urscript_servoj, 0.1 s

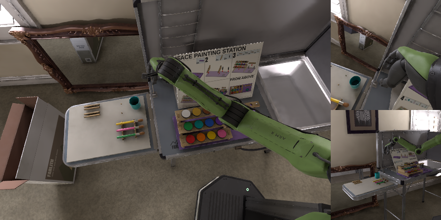R joints 46 33 75 -90 57, 640 -493 1032, 25 5 -97, 34 -94 4, 40, tips 15 19 124, 24 74 125, 6 74 126, -10 40 66. Torso joints 717. Base. Camera 475 -61 1691, 11 -40 -91, -98 -21 -2
servoj([0.7956, 0.5754, 1.3157, -1.5666, 0.9962])
rq_move(148)
set_thumb([0.015, 0.019, 0.124])
set_index([0.024, 0.074, 0.125])
set_middle([0.006, 0.074, 0.126])
set_ring([-0.010, 0.040, 0.066])
set_torso([0.717])
set_base([0.000, 0.000, 0.0000])

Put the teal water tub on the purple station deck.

servoj([0.7911, 0.5781, 1.3268, -1.5721, 0.9991])
rq_move(149)
set_thumb([0.015, 0.018, 0.124])
set_base([0.044, 0.001, 0.0291])
